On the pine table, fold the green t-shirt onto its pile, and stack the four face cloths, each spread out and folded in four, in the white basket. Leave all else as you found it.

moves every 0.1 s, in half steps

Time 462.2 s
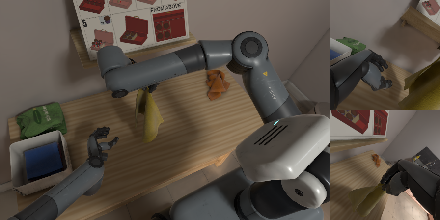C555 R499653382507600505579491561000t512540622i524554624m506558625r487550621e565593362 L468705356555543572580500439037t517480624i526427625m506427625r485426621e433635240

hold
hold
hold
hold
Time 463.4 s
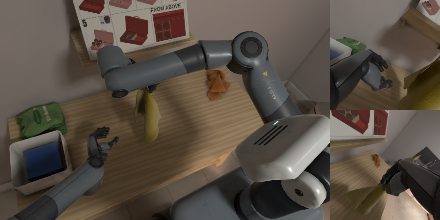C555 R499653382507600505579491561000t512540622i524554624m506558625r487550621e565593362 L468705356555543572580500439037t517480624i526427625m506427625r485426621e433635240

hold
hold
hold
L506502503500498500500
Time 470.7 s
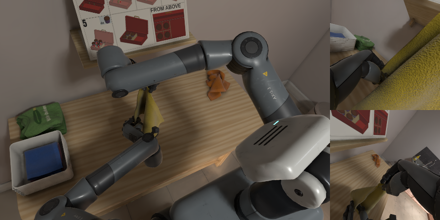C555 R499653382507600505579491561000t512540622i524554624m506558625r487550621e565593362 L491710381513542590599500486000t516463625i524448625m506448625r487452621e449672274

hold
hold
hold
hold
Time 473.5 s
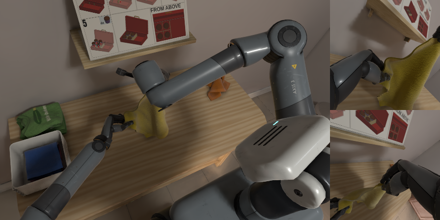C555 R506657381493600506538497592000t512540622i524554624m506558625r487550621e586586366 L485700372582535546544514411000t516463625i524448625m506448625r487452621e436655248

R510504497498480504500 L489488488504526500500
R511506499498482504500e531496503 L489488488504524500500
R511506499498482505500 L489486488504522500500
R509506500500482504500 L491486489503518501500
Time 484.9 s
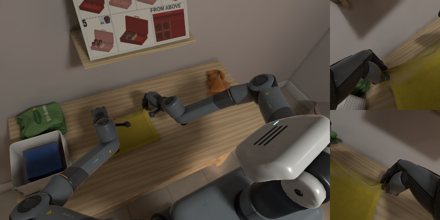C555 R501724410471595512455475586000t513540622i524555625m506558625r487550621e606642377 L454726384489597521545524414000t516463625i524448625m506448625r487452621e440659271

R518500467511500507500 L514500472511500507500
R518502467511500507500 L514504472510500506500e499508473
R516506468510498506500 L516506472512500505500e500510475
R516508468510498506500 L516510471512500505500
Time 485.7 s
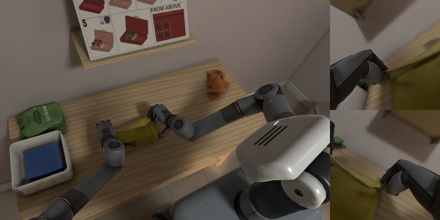C555 R508727396462589527458458580000t514540622i524555625m506558625r487550621e614650374 L460728372480591537542542420000t516462624i524448626m506448625r487452621e441665259

R514514472510500506500e505518493 L514516476509500504500
R515516473509500504500 L512516477509500504500
R514516476506500503500 L511516478507500505500
R512518477506500503500 L511518480506500503500
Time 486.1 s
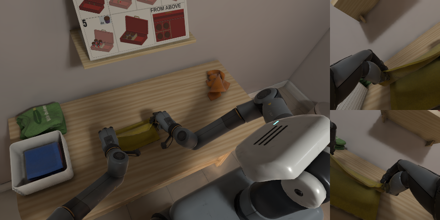C555 R511730390460585533459451577000t514540622i524555625m506558625r487550621e615654372 L462731367477588543541548423000t516462624i524448626m506448625r487452621e443668255

R512524477506500503500 L511522480506500503500
R514526476506500503500 L510524481506500503500
R512528477506500503500 L510526481506500503500
R511530480506500503500 L510526481506500503500e507510496
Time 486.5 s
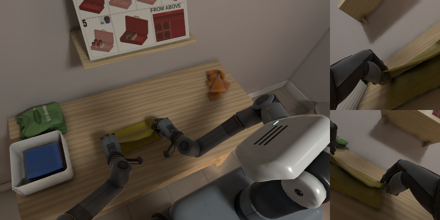C555 R514735385458583537460446575000t514540622i524555625m506558625r487550621e615660370 L465736363475585547540553425000t516462624i524448626m506448626r487452621e445671252

R510528481505500504500 L509526483506500503500
R509524483504500502500r500499500e493516492 L508522486
R508520486504500502500e493512495 L507518487503500501500
R505516488 L504514491504500502500
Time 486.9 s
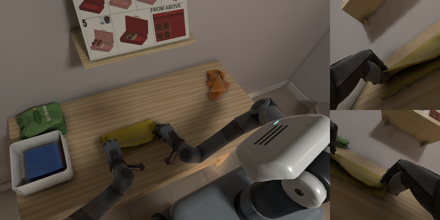C555 R516740382456580540462443573000t514540622i524555625m506558625r487549621e614664368 L466741360474583550539556427000t516462624i524447626m506448626r487452621e446673251

hold
R502502499
hold
hold
R503500501 L501502497
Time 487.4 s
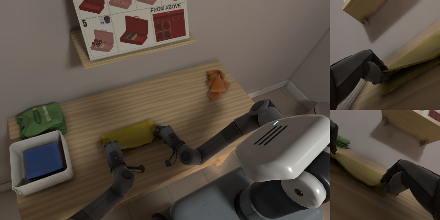C555 R516742381455580540462443573000t514540622i524555625m506558625r487549621e614665368 L466742360473582551538557428000t516462624i524447626m506448626r487452621e447674251

L501504497
R504502500 L501504497
L499502498t506460479i498525488m500513493
R503500501t507526488i499483492m500489495r500502500 Lt505469486i498519492m500509495r500498500
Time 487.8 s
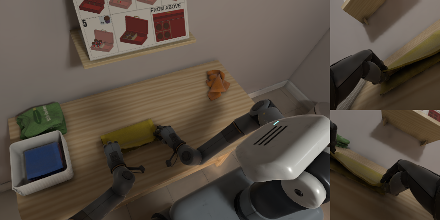C555 R517742381455580540462443573000t514540622i524555625m506558625r487549621e615665367 L467743359473582551538557428000t516462624i524447626m506448626r487452621e447674251

R499498503t504509497i500494497m500495498r499506500 L498500501t502484495i499507497m500503498r500496500
R498498505t503496501i500503499m500500499r499510500 L498498504t501501499i501495499m500494499r499489500
R497496506t503495501i500502499r499507500 L497496506t501497499i500498500m500499499r500496500
R497496506t504490501i501507500m500505499r499509500 L497496506t501502499i501493498m500495499r499493500
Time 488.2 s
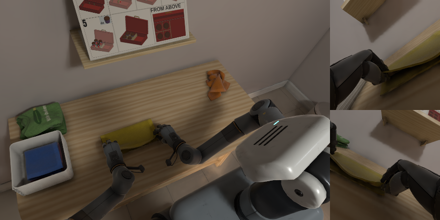C555 R517742382456580540462443573004t516538623i524558624m506558625r487557621e615664368 L466742360473582551538557428001t517463624i524445625m506444625r487444621e447674251

R497494506t503493501i500503501m500502500r500503500 L497494506t500500499i500496498m500499499r500499500
R497494506t501492500i501507500m500507500r499507500 L497494506t500507499i501491497m500493499r499493500
R497494506t499498500i500502500m500502500r500503500 L497494506t500503500i500497500m500498500r500497500
R498496504t499495500i501506500m500507500r499507500 L498494505t500508500i501494501m500493500r499493500
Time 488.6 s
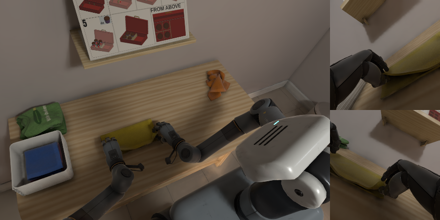C555 R516740383455580540462443573018t518529624i525564624m506564625r486564621e615664368 L465741361473582551538557428011t517467623i525438623m506439624r486440621e447674252

R499496503t499499500i500502500m500502500r500502500 L499494503i500497502
R500496500t500495500i500505500m500505500r500505500 L501496497t500509500i501493501m500492500r499491500
R502496495502500499500t500498500i500502500m500502500r500501500 L503496494t500503500i500498500m500497500r500497500
R504496491501502497500t500496500i500504500m500504500r500504500 L507496487499500498500t500505500i500495500m500495500r500495500
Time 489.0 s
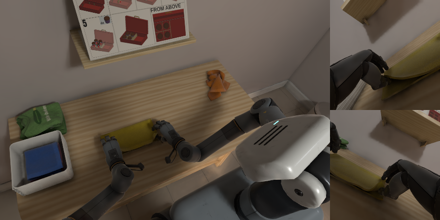C555 R516740383456580540462442572026t517526624i525568625m506568625r486568621e615663368 L466740361473582551538557428025t517474623i525432625m506433624r486432621e447674251

R507498487498502497500t500498500i500502500m500502500r500502500 L510496481497500499500t500502500i500498500m500498500r500498500
R507498484498502497500t500497500i500503500m500503500r500503500 L512498477497500499500t500504500i500496500m500496500r500496500
R509496483500502496500 L513498474497500499500
R509496483500502496500t500497500i500502500m500503500r500503500 L512496477496500498500t500503500i500497500m500497500r500497500
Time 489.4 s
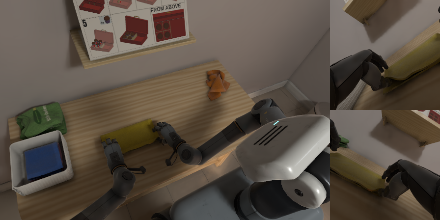C555 R517739380459582540461444573032t517523624i526571625m506571625r485571621e616664368 L468740356474583549539556427031t517477623i526429625m506429624r485429621e446673248

R509496483499502494500i500502500e499496503 L512496477t500503500m500497500r500497500
R507496484497502495500t500497500i500502500m500502500r500503500 L511496480496500498500i500498500
R507494487497502495500i500502500 L509496483496502498500t500503500i500497500m500497500r500498500
R509490488497504495500t500497500i500503500m500502500r500502500 L507490489496504498500t500503500r500498500e489484497
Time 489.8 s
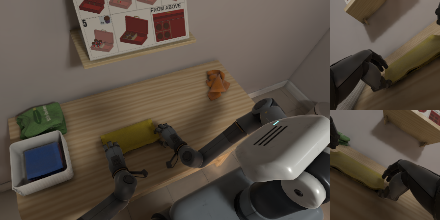C555 R519738377462584539460447575037t517520624i526573625m506574625r485574621e616663368 L470739352475585547540553425037t517480623i526426625m506426624r485426621e445672245

R511486491496504493500m500502500 L509486492494506497500i500497500m500498500r500498500
R515482494495504491500t500497500i500503500m500504500r500503500 L510480497491510496500t500503500i500497500m500497500r500497500
R517478497494504490500m500502500r500502500 L511478499490514494500t500503500r500497500
R520478498492506491500t500496500i500503500m500503500r500504500 L511476499491516496500t500503500i500497500m500497500r500497500
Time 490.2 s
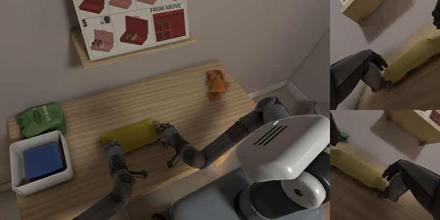C555 R522735375469587537460452578043t517517624i526577625m506577625r485577621e619660369 L473735351481588543535547419044t517483623i526423625m506423624r485423621e442667244

R521478500492506491500t500498500i500502500r500502500 L512476500491516496500t500503500
R516480500495504491500t500497500i500503500m500503500r500503500 L510478501491514496500i500498500m500498500r500498500
R512486500496504493500 L507484501492510498500
R507492501 L503492501
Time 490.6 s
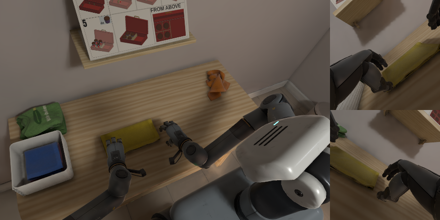C555 R526731375476591534460458582049t517514624i527579625m506580625r484580621e622657369 L475731351488591539528541413049t516486623i527421625m506420624r485421621e439661244

hold
hold
hold
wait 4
R510496506497502499500e505486504 L501498502497506499500t500501500i500499500m500499500r500499500
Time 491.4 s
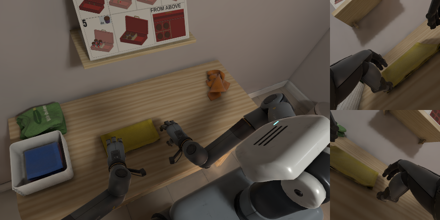C555 R527730375476591534460459582050t517514624i527580625m506580625r484580621e622657369 L475731351488591539528540413049t516486623i527421625m506420624r484420621e439661244

R520490511496504498500m500499500 L501496506496512498500t500502500
R528484516497506495500 L501492511495516498500
R534480520497508495500t500501500i500499500r500499500 L503490514493518499500i500498500m500499500r500498500
R540476521495508496500 L505488513490522499500
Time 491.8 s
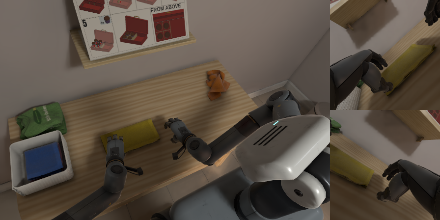C555 R532727379480592533463462584049t517514624i527580625m506579625r484580621e627652370 L476729353493593536518536409051t516488623i527419625m506419624r484419621e437657245

R545476523495510496500 L503488514490524499500t500501500m500498500
R547476526494510494500i500499500e535458496 L504488516490526499500
R550476527494510494500r500499500e534454495 L505488518488526500500t500501500i500499500r500499500
R550476527494510494500t500501500m500499500 L505488518488526500500
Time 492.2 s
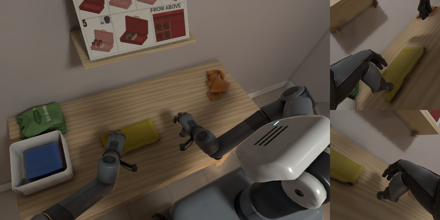C555 R543722384486594530467467588048t517514624i526579625m506579625r485579621e635643369 L477727356500596529501529404054t516488623i527418625m506418624r484418621e435650249

R552478528494510494500r500499500 L506492519488528500500
R551480529495510496500t500504500i500497500m500498500 L508494518491528500500
R551482529495512496500t500501500i500499500m500499500r500499500 L508494518491526500500
R550488527496510498500 L506498519489526501500
